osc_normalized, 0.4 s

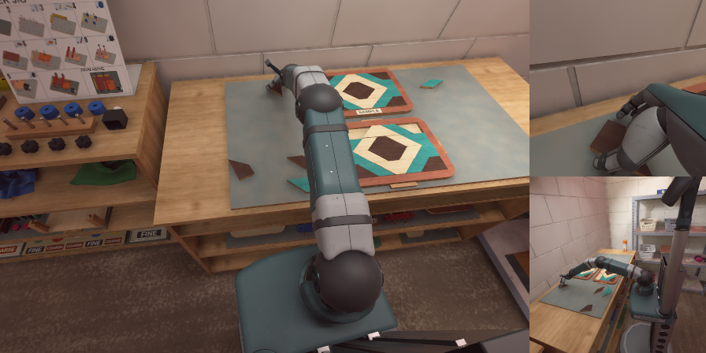R 886 -82 42, 46 43 -78, 66 -75 -2, 43, tips 15 8 124, 15 86 126, 6 44 74. Base. Head -13 57. Camera 8 158 712, 53 -12 -84, -22 -98 0

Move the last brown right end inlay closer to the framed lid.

[0.004, -0.006, -0.093, -0.006, 0.005, 0.005, 0.11, 0.000, 0.000, 0.000, 0.001, -0.003, -0.006, 0.000, 0.000, 0.000, 0.000, 0.000, 0.000, 0.000, 0.000]
